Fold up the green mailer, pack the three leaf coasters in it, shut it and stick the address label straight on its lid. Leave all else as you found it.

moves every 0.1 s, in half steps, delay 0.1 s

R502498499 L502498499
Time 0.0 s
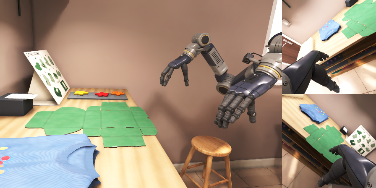C514 R543540478500600500405500470096t515488623i521606624m504606625r487607622l472604602e618541510 L569546380500600500595500530096t515512623i521394624m504394625r487393622l472396602e645549403

R502492499 L502494499
R503480498e500482500 L503480498e500482500
R503464498e502466499 L503464498e502464499
R504452499e500456500 L504452499e500454500
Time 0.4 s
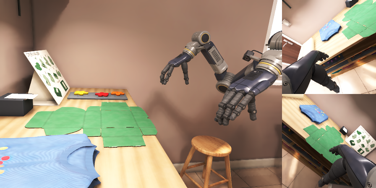C514 R543536478500600500405500470096t515488623i521606624m504606625r487607622l472604602e618537510 L569541380500600500595500530096t515512623i521394624m504394625r487393622l472396602e645545404

R504448499e497454502 L504450499e497454502
R502452499e497456502 L502454499e497456502
R502460499e500460500 L500460500e500460500
R502470499e505468496 L502470499e505466496
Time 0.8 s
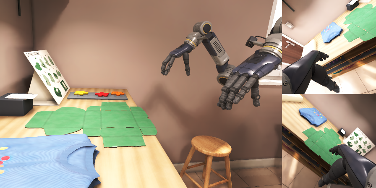C514 R543525478500600500405500470096t515488623i521606624m504606625r487607622l472604602e617527511 L569531380500600500595500530096t515512623i521394624m504394625r487393622l472396602e644535404

R502484499e505484496 L503486498e505482496
L503496498
R503498498
hold
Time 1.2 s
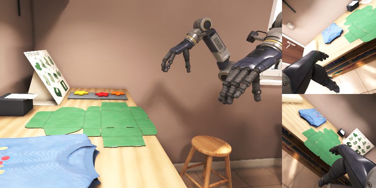C514 R543524478500600500405500470096t515488623i521606624m504606625r487607622l472604602e618525510 L569529380500600500595500530096t515512623i521394624m504394625r487393622l472396602e645533403

hold
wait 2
L498494494500500503500
L492488489502498506500e487502492
L487484485503498508500e479506485
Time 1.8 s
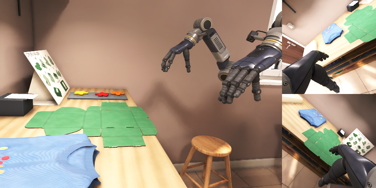C514 R543523478500600500405500470096t515488623i521606624m504606625r487607622l472604602e618525510 L568529379499600500595501530096t515512623i521394624m504394625r487393622l472396602e644533403

L483480480501496509500e475506483
L480474475501496512500e469506478
L476470470502496516500e466508473
L474466464500496517500e464510467
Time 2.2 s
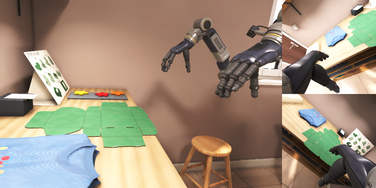C514 R543524478500600500405500470096t515488623i521606624m504606625r487607622l472604602e618525510 L563524375491600501594508533096t515512623i521394624m504394625r487393622l472396602e637534398

L473462463500496517500e459510461
L472460458500496520500e457510454
L474460454500498520500e457512447
L476460453497498520500e458512439
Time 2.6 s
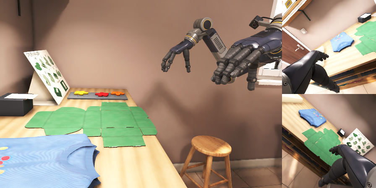C514 R543524478500600500405500470096t515488623i521606624m504606625r487607622l472604602e618525510 L557516367479598500592520535096t515512623i521394624m504394625r487393622l472396602e630536391

L478462452496498518500e460514435
L480464452496500518500e464514430
L485468452493500517500e469514423
L488474452491500514500e475514417
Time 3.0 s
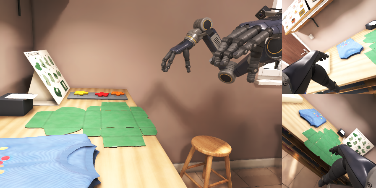C514 R543523478500600500405500470096t515488623i521606624m504606625r487607622l472604602e618525510 L550507356464593497587535535096t515512623i521394624m504394625r487393622l472396602e619539372

L490482453491502511500e479514414
L493490453491504509500e488514412
L497498455492504506500e497514411
L502508459491506501500e505512412
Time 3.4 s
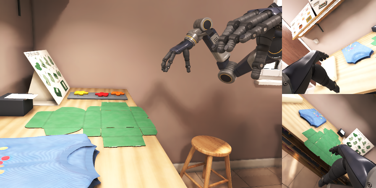C514 R543523478500600500405500470096t515488623i521606624m504606625r487607622l472604602e618525510 L547504346457590491585543531096t515512623i521394624m504394625r487393622l472396602e616542358

L503518460492506499500e512512415
L507526463494506495500e519512417
L513534463494506492500e524510421
L516540464496504491500e532510425
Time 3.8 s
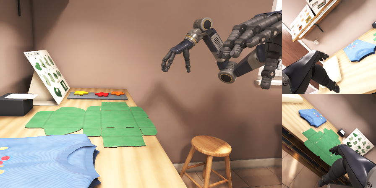C514 R543523478500600500405500470096t515488623i521606624m504606625r487607622l472604602e618525510 L547508338458590487586544524096t515512623i521394624m504394625r487393622l472396602e619544338

L520546466499504488500e536510430
L522548469499506486500e539508437
L526552471501506484500e541506443
L528554474504504485500e542506449
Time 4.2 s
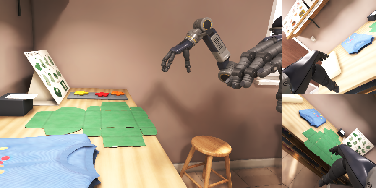C514 R543523478500600500405500470096t515488623i521606624m504606625r487607622l472604602e618525510 L552519330467593486592535519096t515512623i521394624m504394625r487393622l472396602e629547320

L531552478505502484500e543506457
L530550480505502484500e540504463
L531546482507502485500e539504469
L532542487508502487500e537504473
